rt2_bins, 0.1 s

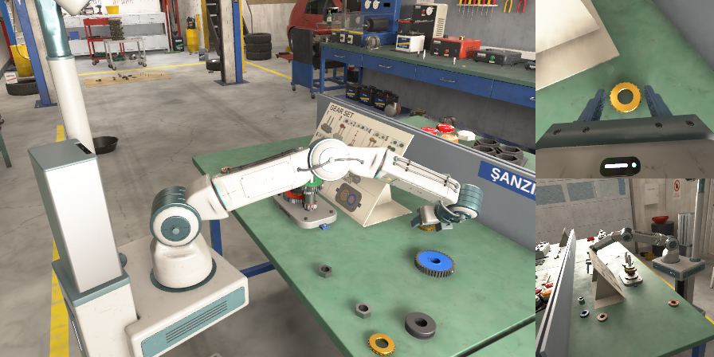R 710 -283 16, 40 58 -71, 82 -57 0, 63. Base. Camera -276 -767 644, 56 70 -43, 77 -63 -2

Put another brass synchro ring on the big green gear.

0 128 128 128 128 128 128 164 128 128 128
